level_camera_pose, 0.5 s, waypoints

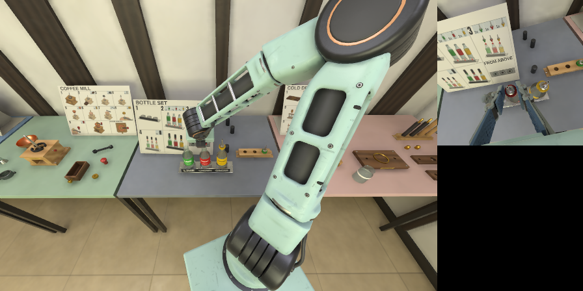R -68 517 504, -3 83 56, 100 1 5, 29. Base. Camera 728, 0 74 67, 100 0 0
R483629376497583556600501505029 B500500500

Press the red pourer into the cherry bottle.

R483631375497583556600501505018
